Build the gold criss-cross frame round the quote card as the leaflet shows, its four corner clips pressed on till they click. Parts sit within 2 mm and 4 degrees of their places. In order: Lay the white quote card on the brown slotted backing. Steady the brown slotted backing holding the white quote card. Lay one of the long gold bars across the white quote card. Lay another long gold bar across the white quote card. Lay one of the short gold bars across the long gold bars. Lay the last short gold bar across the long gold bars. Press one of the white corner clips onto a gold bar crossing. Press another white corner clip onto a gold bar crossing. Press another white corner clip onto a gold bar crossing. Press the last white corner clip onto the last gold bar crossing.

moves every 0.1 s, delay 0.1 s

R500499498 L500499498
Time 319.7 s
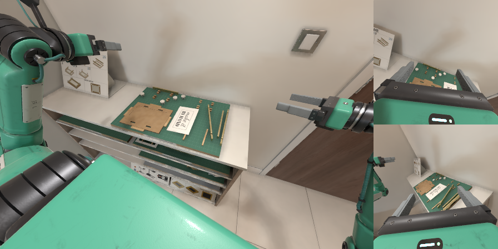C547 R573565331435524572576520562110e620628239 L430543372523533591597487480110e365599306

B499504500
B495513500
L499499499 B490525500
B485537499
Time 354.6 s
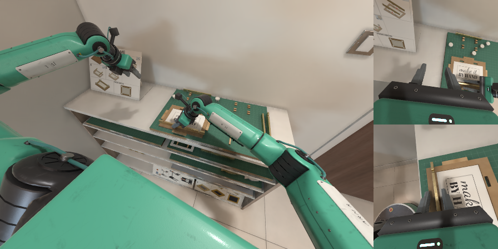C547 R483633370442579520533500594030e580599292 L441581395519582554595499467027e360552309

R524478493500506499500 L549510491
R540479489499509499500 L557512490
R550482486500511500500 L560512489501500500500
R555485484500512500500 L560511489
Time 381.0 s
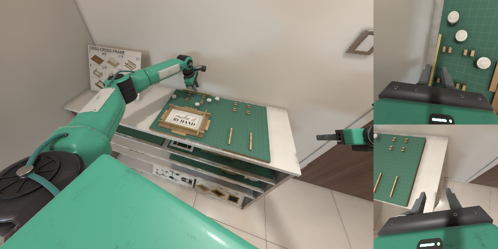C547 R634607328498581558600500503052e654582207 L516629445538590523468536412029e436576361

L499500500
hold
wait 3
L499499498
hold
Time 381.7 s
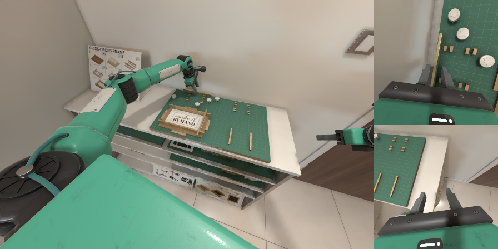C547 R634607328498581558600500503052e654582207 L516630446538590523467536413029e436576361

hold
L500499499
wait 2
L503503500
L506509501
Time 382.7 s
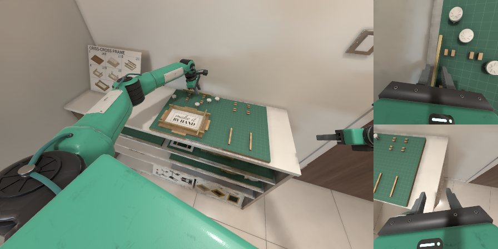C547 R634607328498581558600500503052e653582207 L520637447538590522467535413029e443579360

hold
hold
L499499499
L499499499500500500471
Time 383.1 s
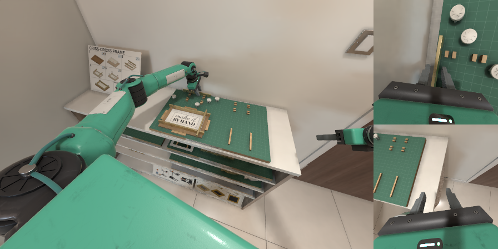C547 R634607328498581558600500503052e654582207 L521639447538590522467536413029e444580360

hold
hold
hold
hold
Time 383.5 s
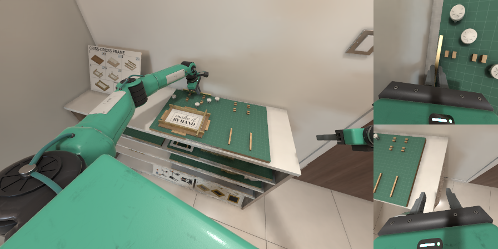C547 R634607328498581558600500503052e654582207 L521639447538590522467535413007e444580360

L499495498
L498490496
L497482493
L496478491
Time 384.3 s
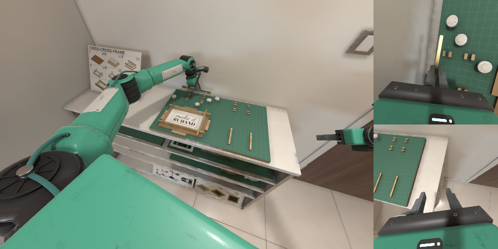C547 R634607328498581558600500503052e654582207 L520629444538590522467536413007e438576361

hold
L496494496500497500500
L493490492499493500500
L485486485497486500500
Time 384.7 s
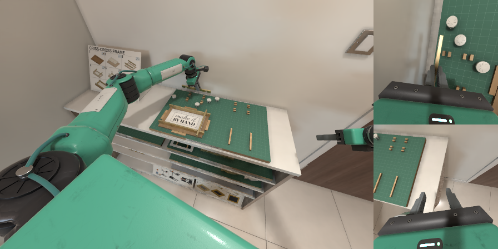C547 R634607328498581558600500503052e653582207 L518628443536590523471535411007e435575361

L479485479495480501500
L476487476495478501500
L476492476494477501500
L475494475494475500500
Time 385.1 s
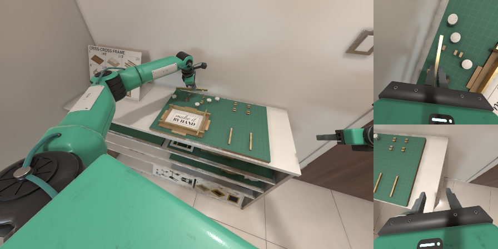C547 R634607328498581558600500503052e654582207 L509623434528592527499528404007e423572359

L474495473494475499500
L474496473494475499500e474494492
L474498474493475499500e478493493
L475498474494475498500e480497493
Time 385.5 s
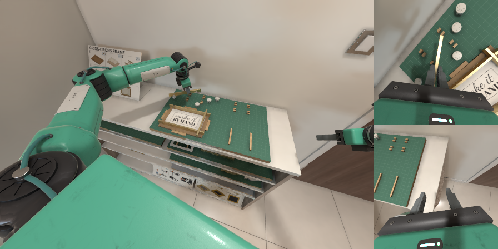C547 R634607328498581558600500503052e654582207 L499621423519594528534520408007e411569356

L475500473494475497500e478500491
L476500473495475497500
L475501473495475497500
L475502473495475496500
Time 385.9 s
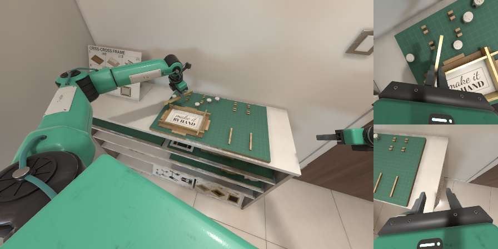C547 R634607328498581558600500503052e654582207 L489622412513595527566512426007e401569351

L475503473495475496500
L477505474496476496500
L478508476497477496500
L481512479497481496500
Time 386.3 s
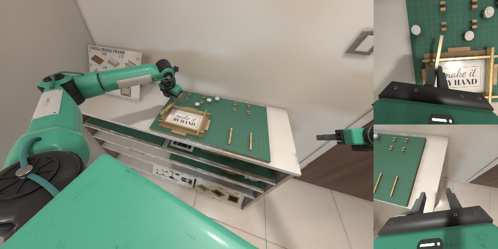C547 R634607328498581558600500503052e654582207 L479624402510596525588503453007e390569345

L485514483498485497500
L491512490499491498500
L497508496
L500504499500499500500
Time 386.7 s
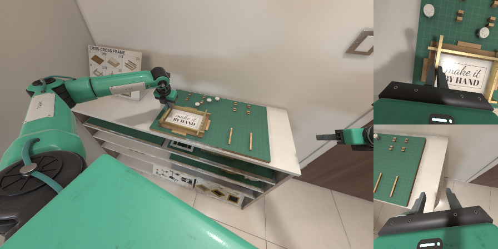C547 R634607328498581558600500503052e654582207 L475630397510596525594499466007e386570342

L500500499
hold
hold
L500500499
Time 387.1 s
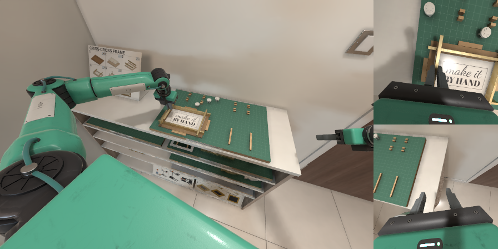C547 R634607328498581558600500503052e654582207 L475630397509596525594500467007e386570342

L500503499
L500505499
L499506499
L499507499
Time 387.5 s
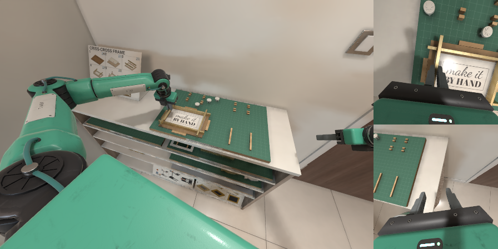C547 R634607328498581558600500503052e654582207 L475632397509596525594500466007e387571342

L500507499
L500507499
L500507499
L500507499
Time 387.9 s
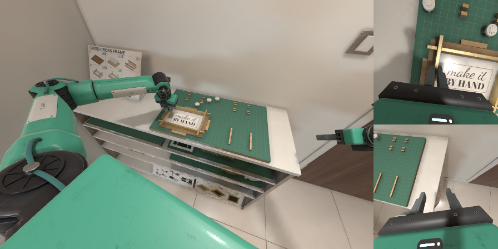C547 R634607328498581558600500503052e654582207 L475635397509596525594500466007e387572342

L500507499
hold
hold
L499501499
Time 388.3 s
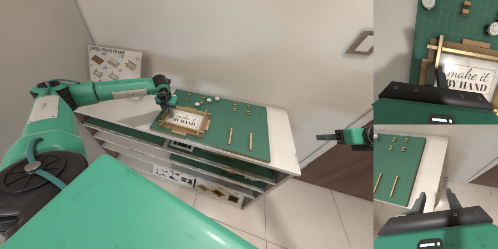C547 R634607329498581558600500503052e654582207 L475637397510596525594499466007e387573342

hold
L499501499499500500540
L499501499499500500540
L500501500500500500540
L500499499
hold
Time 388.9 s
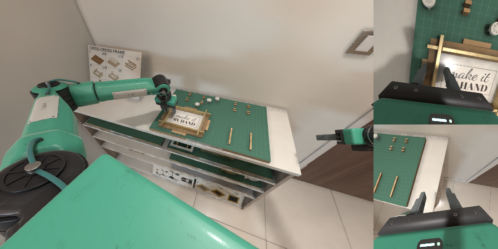C547 R634607328498581558600500503052e654582207 L475638397510596525594499467052e387573342

hold
hold
L500494500
L500489500501500500500
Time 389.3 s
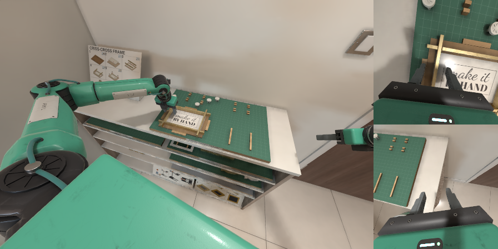C547 R634607328498581558600500503052e654582207 L475637397510596525594499467052e387573342

L499484504505498498500
L498481508510496497500e495493497
L497483512515494495500
L497487515518493495500
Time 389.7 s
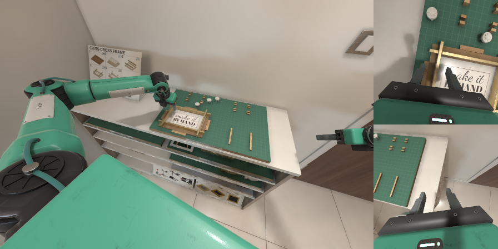C547 R634607328498581558600500503052e654582207 L474630401512592538596499471052e384570340

L495490516520492495500
L496490516520493495500
L497492512516495496500
L498495507510496498500
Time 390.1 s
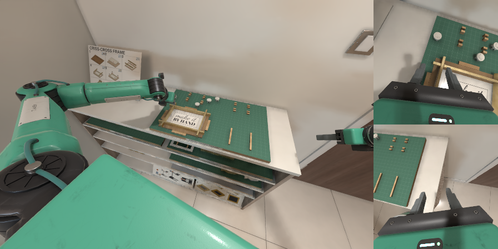C547 R634607328498581558600500503052e654582207 L473627407513578562598499481052e381571337

L499497503505498499500
L500498500
hold
hold
L500498505
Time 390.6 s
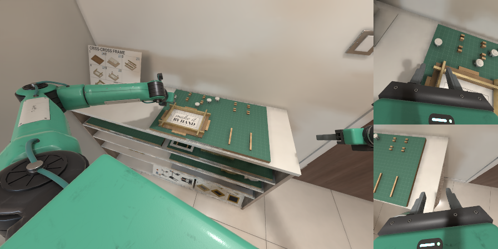C547 R634607328498581558600500503052e654582207 L473626408512575565598499483052e381572337

L502496513499500500500
L505496525497499501500
L506498534496499501500
L507502538496499501500e526502519
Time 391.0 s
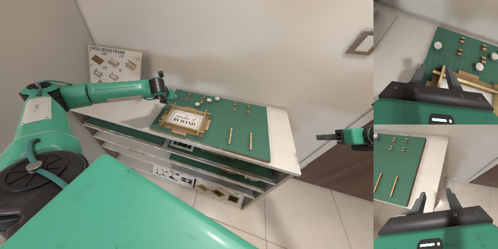C547 R634607329498581558600500503052e654582207 L474625416511577563599500483052e386573341

L506505534496499501500
L505505524
L503504513499499500500
L500502504
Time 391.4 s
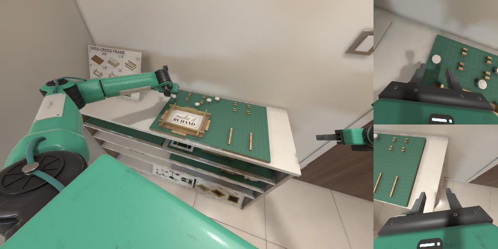C547 R634608328498581558600500503052e654582207 L476628429510580559599500484052e393573346

L500500500500500500500
hold
hold
L500502504
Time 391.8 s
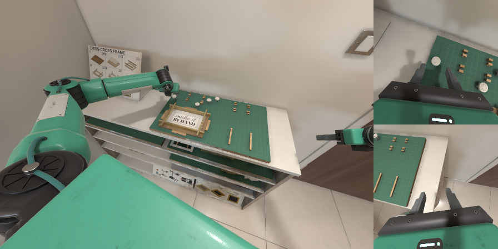C547 R634607328498581558600500503052e654582207 L476628429509580559599500485052e394574346

L501506508
L502511512500501500500
L502513513
L502513512
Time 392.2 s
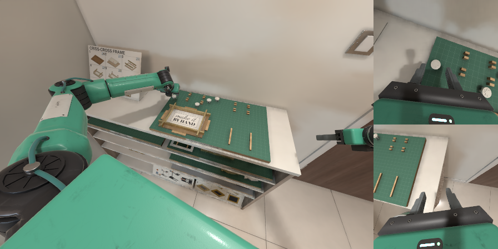C547 R634608328498581558600500503052e654582207 L477633434510580559599500484052e397576348

L502512510
L501510507
L501507505
hold
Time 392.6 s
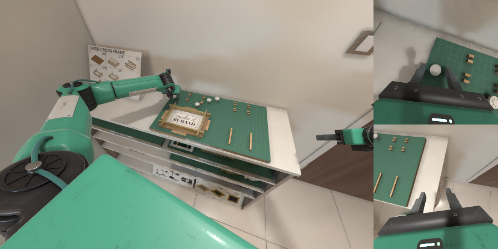C547 R634607328498581558600500503052e654582207 L478637438510580559599500484052e400578349

L499500500
hold
L500499499500500500468
hold
hold
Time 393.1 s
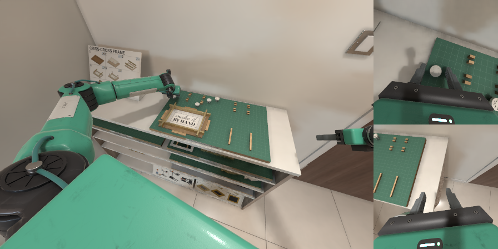C547 R634607328498581558600500503052e654582207 L478638438510580559599500484040e400578349

hold
hold
hold
L499496499
L499492499
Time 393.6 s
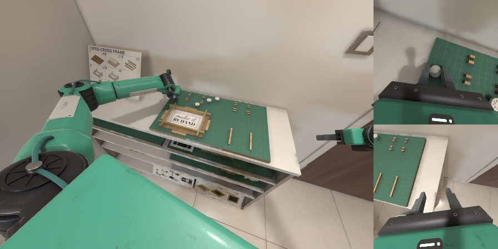C547 R634607328498581558600500503052e654582207 L478637438510580559599500484029e400578349

L500486499
L500478499
L500477499
L499482499
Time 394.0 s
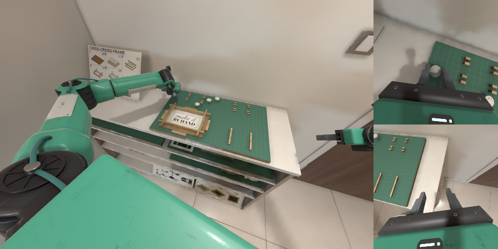C547 R634607328498581558600500503052e654582207 L478630438510580559599500484029e399575349

L500490499
L500495499
hold
hold
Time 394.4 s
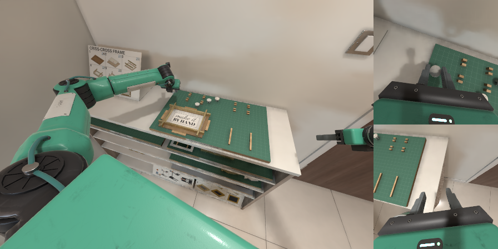C547 R634607328498581558600500503052e654582207 L478628438510580559599500484029e399575349

L500496495500497500500e501496501
L500494489500494500500
L501492480500488500500
L500492473500483500500
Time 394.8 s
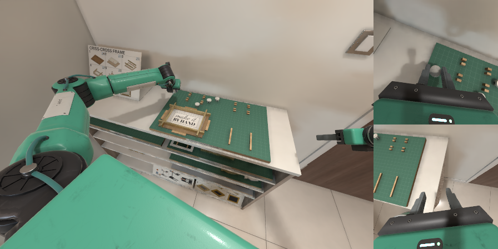C547 R634607328498581558600500503052e654582207 L478626434505580559600500493029e398573349

L501494469500480500500
L501496468500479500500
L501499467500479500500
L501502466500479500500
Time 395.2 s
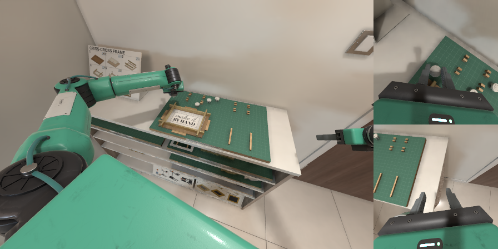C547 R634607328498581558600500503052e654582207 L478624421488580558598499522029e400574350

L500506470500481500500
L500508476500485500500
L500509485500491501500
L500507493500496500500
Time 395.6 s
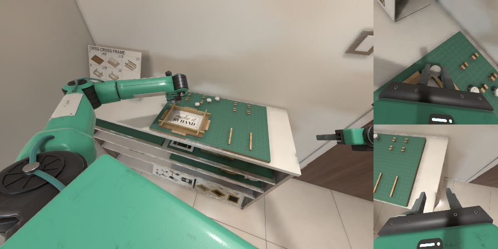C547 R634607328498581558600500503052e654582207 L478628411475580555591499542029e404577352

hold
hold
hold
L499501499499500501500
L499503499
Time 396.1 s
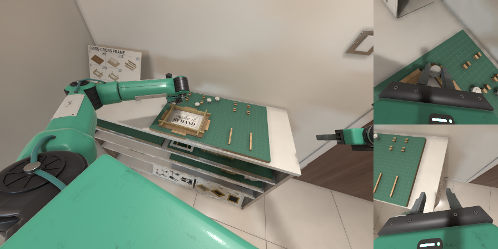C547 R634607328498581558600500503052e654582207 L479629411475580554590499543029e404578352

L500505499
L500506500
L499507500e502500501
L499507499
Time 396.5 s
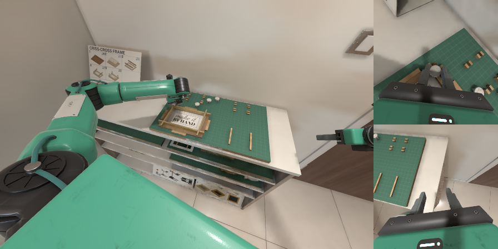C547 R634607328498581558600500503052e654582207 L479631411474580554590500543029e405578352

L499507499
L500507499
L500504499
hold
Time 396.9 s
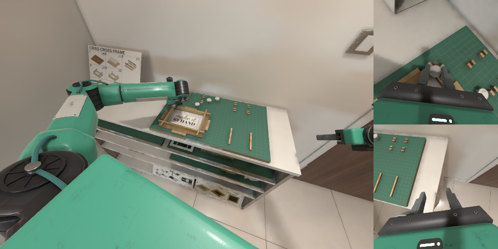C547 R634607328498581558600500503052e654582207 L479634411474580554590500543029e405579352

L499502499499500500500
hold
hold
L499504499
L499506499
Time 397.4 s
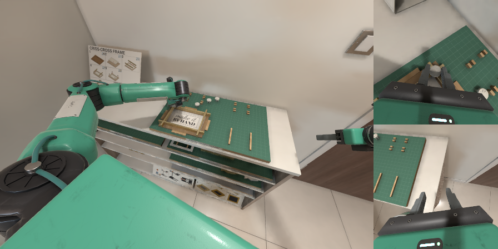C547 R634607329498581558600500503052e654582207 L479634411474580554590500543029e405579352

L499508499
L499510499
hold
hold
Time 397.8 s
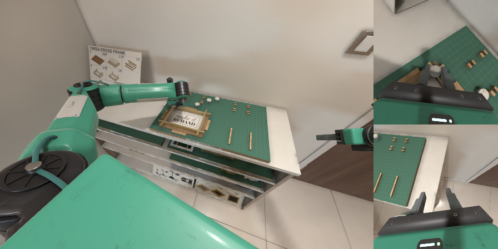C547 R634607329498581558600500503052e654582208 L479634412474580554590500543029e405579353

L499506499
L499502499
L499500499
L500498499
L500497499
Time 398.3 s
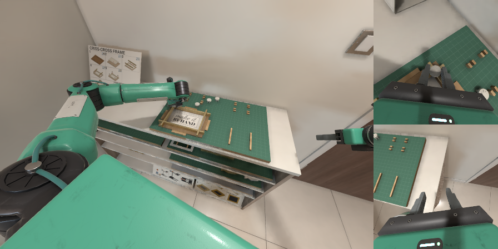C547 R634607329498581558600500503052e654582207 L478634411474580554590500543029e405579352

hold
L499499499
L499501499
L499502499
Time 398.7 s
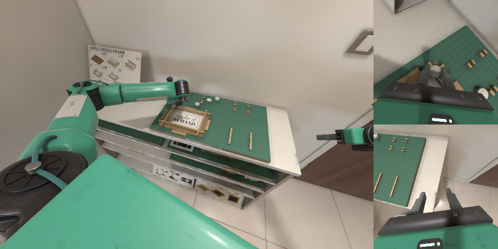C547 R634607328498581558600500503052e654582207 L479634411474581553590500543029e405579352

hold
hold
L499501499500500500523
hold
hold
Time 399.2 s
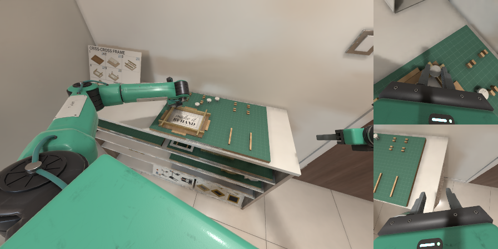C547 R634607328498581558600500503052e654582207 L478635411474581553590500543047e405579352

hold
L500495499
L501490499500501500500
L504485499500504500500
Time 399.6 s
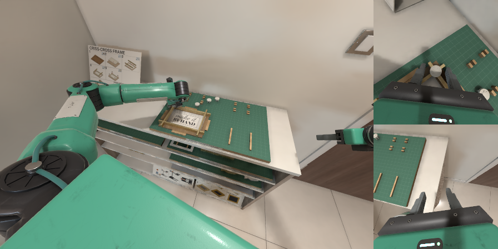C547 R634607328498581558600500503052e654582207 L479634411474581553590500543052e405579352

L509482499500509500500
L518484498500516500500
L529489498500523500500
L539494497500527500500
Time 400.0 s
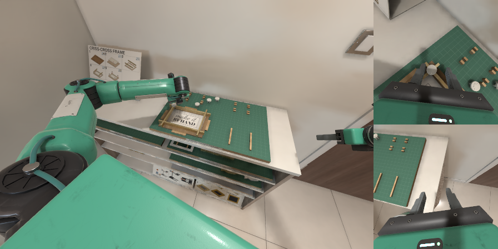C547 R634607328498581558600500503052e654582207 L484627411484581557596500527052e405576352

L546498496499527499500e513499506
L549500495499524499500e521498509
L549501495500517500500
L541501495500510500500
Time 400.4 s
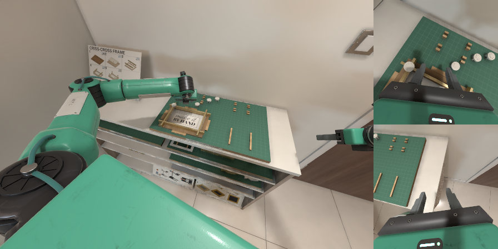C547 R634607328498581558600500503052e654582207 L503627409505581558600500491052e412576355

L529502495500505499500
L515501497500502499500
hold
L500499500
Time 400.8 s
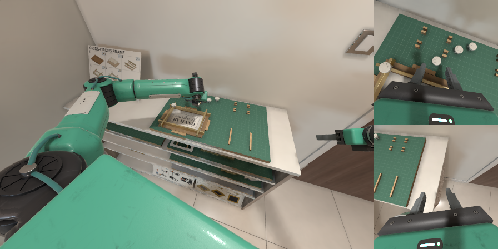C547 R634607328498581558600500503052e654582207 L514628408509581558599500485052e418577357

hold
hold
L500503503
L501507507501500500500
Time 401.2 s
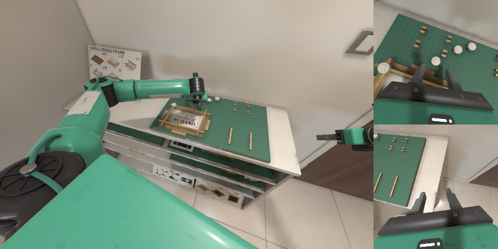C547 R634607328498581558600500503052e654582207 L514628409509581558599500485052e418578357

L501511511
L502513513
L501514513
L501513511
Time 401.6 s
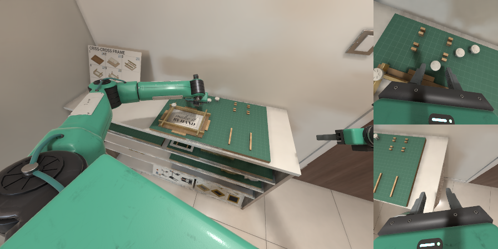C547 R634607328498581558600500503052e654582207 L515634414509581558599500485052e421580357

L500511508
L501507505
L500503503
hold
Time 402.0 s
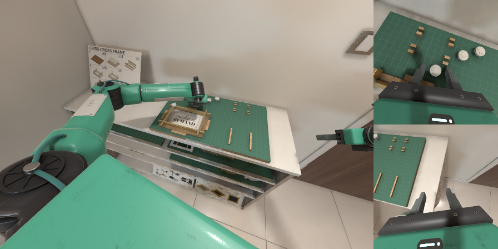C547 R634607328498581558600500503052e654582207 L516638417509581558599500485052e422582357

hold
L499499499500500500468
hold
hold
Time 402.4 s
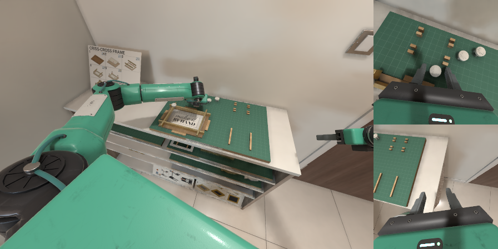C547 R634607328498581558600500503052e654582207 L516638417509581558599500485029e422582357

hold
L499498499
L499495499
L500490500
L500482500
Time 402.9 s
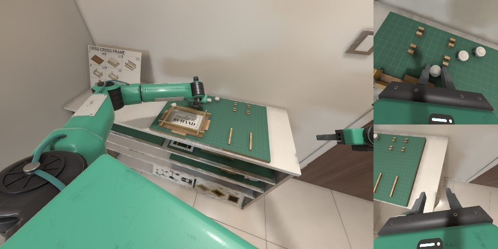C547 R634607328498581558600500503052e654582207 L516637417509581558599500485029e422581357

L500476499
L499479499
L499485499
hold
